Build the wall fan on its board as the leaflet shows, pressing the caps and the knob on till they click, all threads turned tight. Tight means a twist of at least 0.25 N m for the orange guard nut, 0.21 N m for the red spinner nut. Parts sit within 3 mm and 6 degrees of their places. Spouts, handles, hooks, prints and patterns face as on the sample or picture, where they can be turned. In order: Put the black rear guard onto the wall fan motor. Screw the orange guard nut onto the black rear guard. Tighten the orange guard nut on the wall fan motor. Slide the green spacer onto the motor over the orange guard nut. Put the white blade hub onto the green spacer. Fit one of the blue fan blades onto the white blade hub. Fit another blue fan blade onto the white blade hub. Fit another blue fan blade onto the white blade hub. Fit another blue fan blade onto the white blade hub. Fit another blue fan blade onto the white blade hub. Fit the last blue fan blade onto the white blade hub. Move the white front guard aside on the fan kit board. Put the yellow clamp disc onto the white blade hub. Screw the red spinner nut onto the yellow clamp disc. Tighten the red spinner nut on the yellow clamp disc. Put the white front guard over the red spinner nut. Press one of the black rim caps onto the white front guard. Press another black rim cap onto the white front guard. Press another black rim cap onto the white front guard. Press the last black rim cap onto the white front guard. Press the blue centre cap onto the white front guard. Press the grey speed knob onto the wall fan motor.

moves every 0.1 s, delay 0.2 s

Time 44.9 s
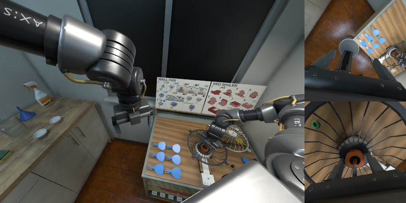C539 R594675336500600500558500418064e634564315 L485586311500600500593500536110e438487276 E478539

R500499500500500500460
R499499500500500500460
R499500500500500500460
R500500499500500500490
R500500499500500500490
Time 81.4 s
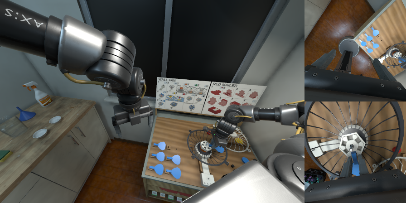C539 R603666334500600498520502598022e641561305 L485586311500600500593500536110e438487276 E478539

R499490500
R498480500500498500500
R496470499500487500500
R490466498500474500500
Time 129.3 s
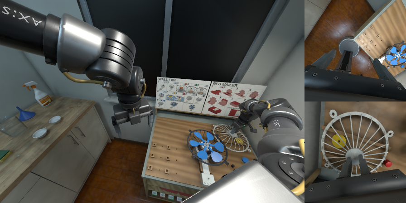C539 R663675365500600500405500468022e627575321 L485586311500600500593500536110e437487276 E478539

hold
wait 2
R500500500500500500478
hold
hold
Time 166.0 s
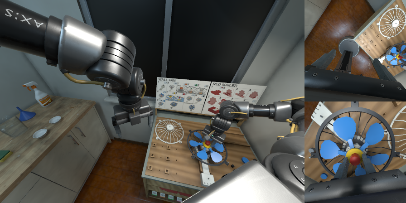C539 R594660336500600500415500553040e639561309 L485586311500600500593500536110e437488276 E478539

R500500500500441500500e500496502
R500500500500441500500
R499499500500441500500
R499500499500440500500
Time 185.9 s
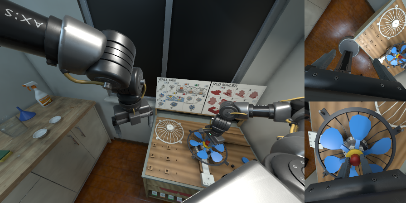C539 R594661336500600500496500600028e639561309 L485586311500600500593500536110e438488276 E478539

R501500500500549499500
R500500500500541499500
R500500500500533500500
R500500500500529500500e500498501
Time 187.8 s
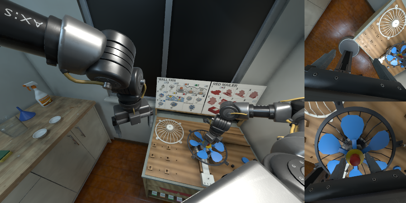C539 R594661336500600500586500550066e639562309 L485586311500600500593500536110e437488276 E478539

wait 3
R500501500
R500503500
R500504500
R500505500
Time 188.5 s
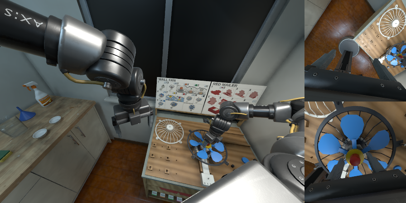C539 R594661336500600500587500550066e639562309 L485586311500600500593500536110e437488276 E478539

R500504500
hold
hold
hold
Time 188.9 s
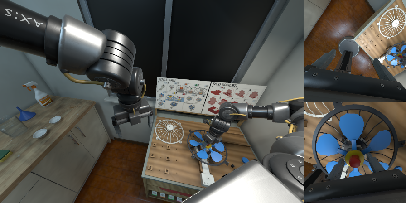C539 R594663336500600500587500550066e639562309 L485586311500600500593500536110e437488276 E478539

hold
hold
R499499500
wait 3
R499500500500500500460
R499500499500500500460
R500500499500500500460
R500500499500500500460
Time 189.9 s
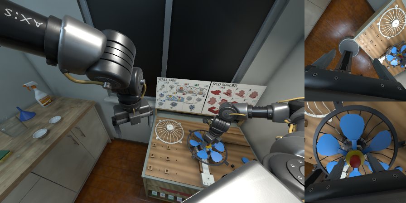C539 R594663336500600500587500550055e638562309 L485586311500600500593500536110e437488276 E478539

R500500499500500500490
R500500499500500500490
R500500499500500500490
hold
R500500499500501500500
R500500499500502500500
R500500499500504500500
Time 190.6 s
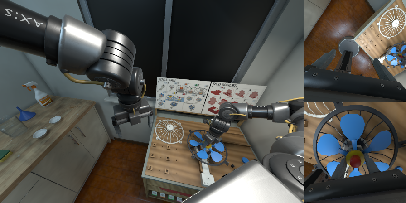C539 R594663336500600500587500550051e639562309 L485586311500600500593500536110e437488276 E478539

R500500500500504500500
R500500500500503500500
hold
R500500500500501500500
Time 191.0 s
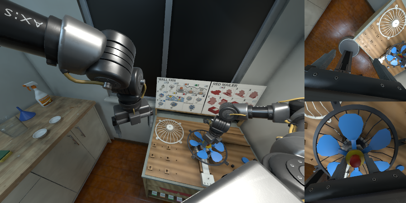C539 R594663336500600500589500546050e639562309 L485586311500600500593500536110e437488276 E478539

hold
hold
R500500500500501500500
R500500500500502500500
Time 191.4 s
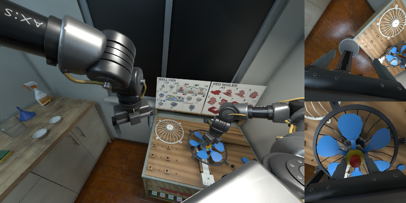C539 R594663336500600500589500545050e639562309 L485586311500600500593500536110e437488276 E478539

R500500500500503500500
R500500500500503500500
hold
hold
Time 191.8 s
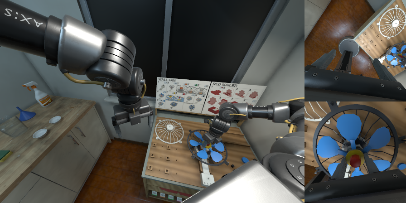C539 R594663336500600500591500541049e639562309 L485586311500600500593500536110e438488276 E478539

hold
R500500500500505500500
R500500500500509500500
R500500500500508500500
hold
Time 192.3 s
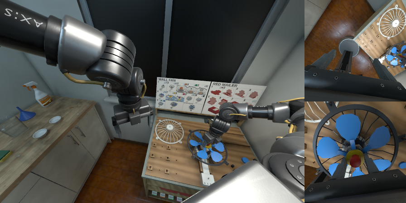C539 R594663336500600500593500536049e639562309 L485586311500600500593500536110e437488276 E478539

R500500500500502500490
hold
hold
hold
hold
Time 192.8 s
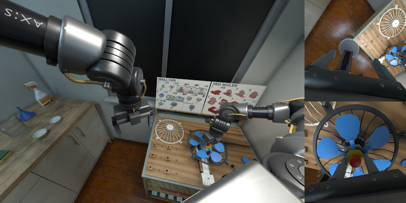C539 R594663336500600500594500533048e639562309 L485586311500600500593500536110e437488276 E478539

R500500500500501500513
hold
hold
hold
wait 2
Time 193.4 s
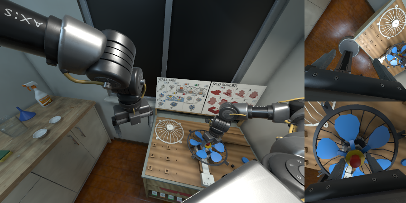C539 R594663336500600500595500532061e639562309 L485586311500600500593500536110e437488276 E478539

R499495500
R499487500
R496477504
R489470511
R478473520e486492521
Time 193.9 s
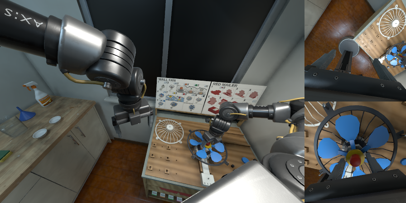C539 R594660336500600500595500532061e639561308 L485586311500600500593500536110e437488276 E478539

R467484530
R461498536
R459508538
R460513537
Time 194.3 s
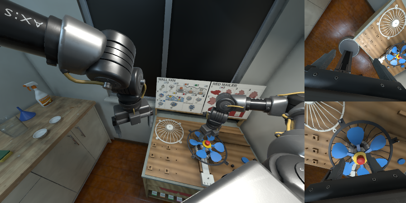C539 R585651345500600500595500532061e631560320 L485586311500600500593500536110e437488277 E478539

R461516537
R462517536
R462517536
R461517536e453510527
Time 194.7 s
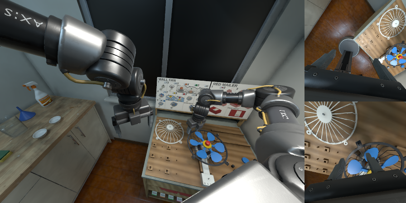C539 R570657360500600499595500532061e615564333 L485586311500600500593500536110e437487276 E478539

R460518537e450509525
R462517536
R463517534501501500500
R468515529
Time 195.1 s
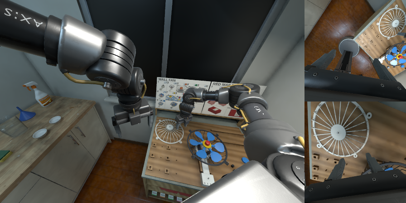C539 R555664374500600499595500532061e596568343 L485586311500600500593500536110e438487276 E478539

R475511523
R484507515
hold
hold
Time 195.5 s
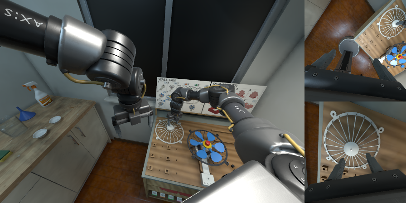C539 R543669385500600500595500531061e581572347 L485586311500600500593500536110e438487276 E478539

hold
R500499500
hold
R499502500500497500460
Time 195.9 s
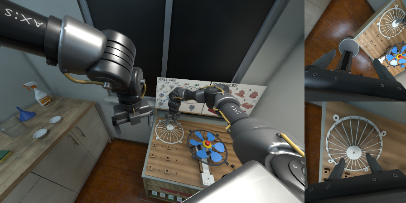C539 R542670386500600500595500531061e580572348 L485586311500600500593500536110e437488276 E478539

R499507499500493499500
R499512499500489499500
R498513499500487500500
R498513499500486500500
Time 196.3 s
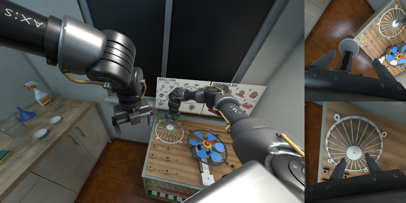C539 R542671386500600500593500537042e579573348 L485586311500600500593500536110e438488276 E478539

R498513499500487500500
R499515499500489500500
R499515499
R500512499
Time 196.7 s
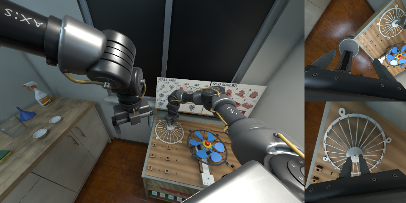C539 R541676386500600500585500553021e576576348 L485586311500600500593500536110e437488276 E478539

hold
hold
hold
R500500500500500500478
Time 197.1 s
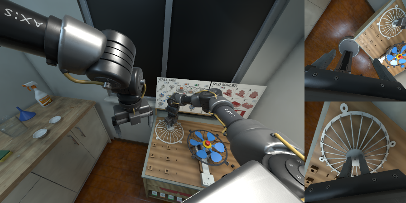C539 R541680385500600500583500556021e575578347 L485586311500600500593500536110e437488276 E478539

hold
hold
hold
hold
hold
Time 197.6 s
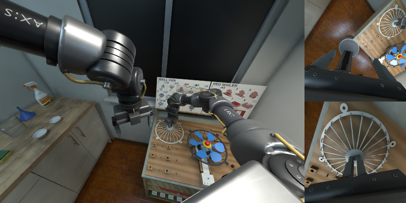C539 R541681386500600500583500556005e575578347 L485586311500600500593500536110e438488276 E478539

R500498499
R500491499
R500481500e505485503
R499466500500501500500
R500453500500503500500
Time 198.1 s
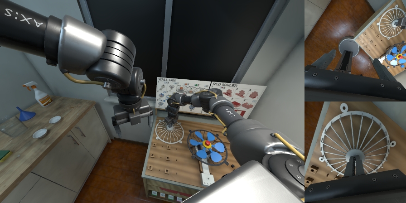C539 R541679385500600500583500556005e577576348 L485586311500600500593500536110e437488276 E478539

R500443500500504500500
R500440500500504500500e513464502
R501440498500504500500e510456501 Le500502499
R505442495499504500500e511451498
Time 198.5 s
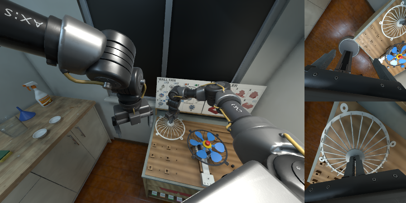C539 R541661386500600500585500552005e582563348 L485586311500600500593500536110e437488276 E478539

R516453484499504500500e526460492
R529468473499505500500e539470486
R540485463500505500500e549483481
R545495461500505500500e550491478
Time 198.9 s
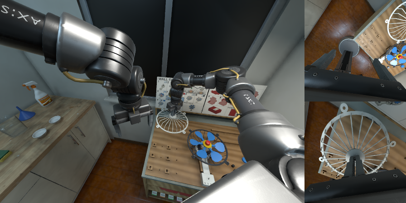C539 R545640382500600500588500548005e592547346 L485585311500600500593500536110e438487276 E478539

R546503459499505500500e551501475
R544504459499505500500e549503472
R543504459500504500500
R544503459500504500500
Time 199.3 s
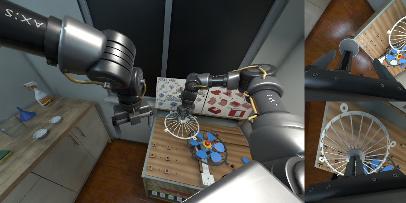C539 R561639367500600500591500542005e611546336 L485586311500600500593500536110e437488276 E478539

R545504459500504500500
R545505459499505500500
R543508460499504500500
R539509464499504500500
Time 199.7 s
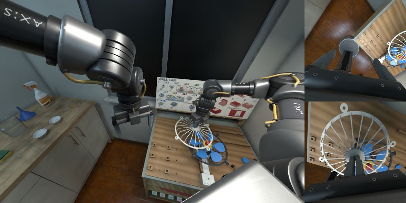C539 R579640351500600500593500536005e630550321 L485586311500600500593500536110e437488276 E478539

R530511472500503499500
R519511481
R509508491
hold
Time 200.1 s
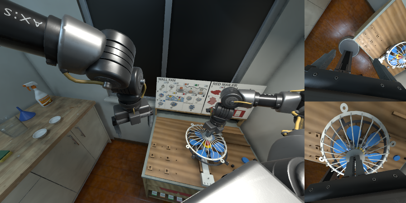C539 R592644338500600500595500532005e640555307 L485586311500600500593500536110e437488276 E478539

hold
hold
hold
R500503499
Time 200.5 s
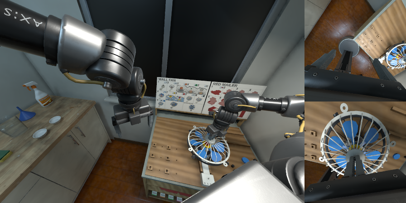C539 R594646336500600500595500532005e641555306 L485586311500600500593500536110e437488276 E478539

R500507499
R500509500
R499508500
R500507500
